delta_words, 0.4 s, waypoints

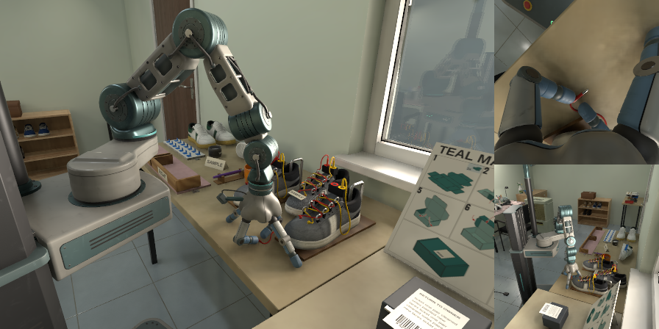R 34 465 630, 0 100 0, 75 0 66, 14, tips 0 -16 128, 127 0 135, 0 17 127, -128 0 134. Base. Camera 456, 0 35 94, 100 0 0

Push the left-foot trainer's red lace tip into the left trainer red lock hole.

R down 14t500500500i499500501m500500500r502500502
